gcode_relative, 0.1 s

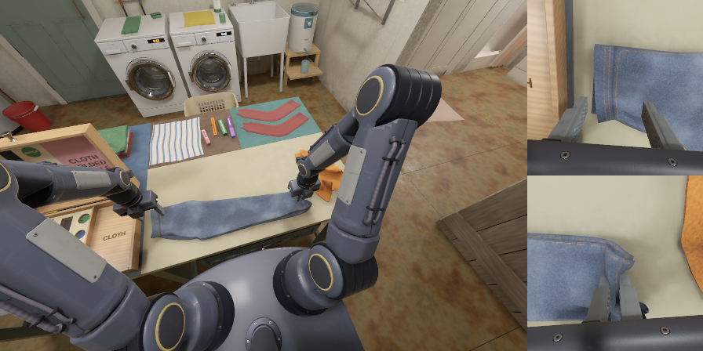R 351 -267 854, 0 1 -100, 1 -100 -1, 9. L 413 296 907, 0 0 -100, 1 -100 0, 62. Base. Head -16 56. Camera 42 -20 1556, 54 -16 -83, -28 -96 0

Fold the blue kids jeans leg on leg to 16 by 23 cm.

T1 G91 G1 X0.1 Y4.4 Z11.2 A0.0 B0.0 C0.0 S4.9
